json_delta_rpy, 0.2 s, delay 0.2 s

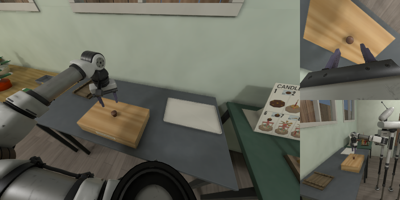R 610 251 198, -1 0 -100, -52 85 1, 60. Base. Camera 252 6 582, 71 5 -70, 8 -100 0

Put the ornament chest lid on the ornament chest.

{"done": true}
